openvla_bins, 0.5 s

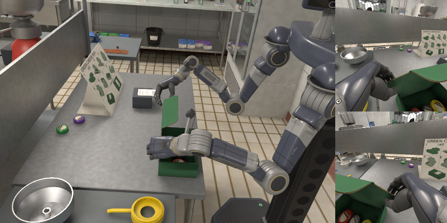R -16 -41 1299, -8 98 -16, -100 -8 -2, 19, tips 16 30 124, 21 64 125, 4 63 126, -12 61 122, -27 65 109. L -26 130 1025, -5 29 96, 100 9 2, 16, tips 15 -30 124, 21 -62 126, 4 -61 126, -12 -63 122, -28 -64 109. Base. Camera 840, 6 -85 -53

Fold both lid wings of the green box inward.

128 129 128 128 128 128 10 127 132 128 128 123 128 128 121 127 128 122 128 128 124 128 128 128 129 128 128 128 0 128 123 128 128 134 127 128 134 128 128 134 128 128 134 128 128 128 128
